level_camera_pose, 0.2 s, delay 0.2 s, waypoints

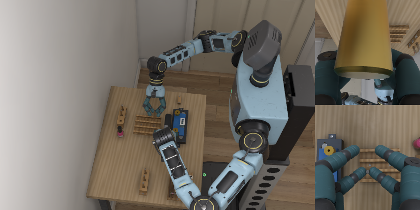R -10 1468 967, -5 83 -56, -99 2 11, 21, tips 19 -19 132, 19 19 131, -19 9 128, -19 -9 128. L 39 1404 798, 6 86 50, -99 0 11, 0, tips 19 3 128, 19 -6 128, -19 -17 131, -19 17 131. Base. Camera 1606, 0 82 57, 100 0 0
R497867492495583444401502511021t500500500i500500500m500500500r500500500 L510851450506586550401500511000t500500500i500500500m500500500r500500500 B500500500

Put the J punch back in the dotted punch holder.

R470872493493583444401500512022m500487493r500513493 L510851450506587550401500511000t500480487i500530477m500540474r500461476
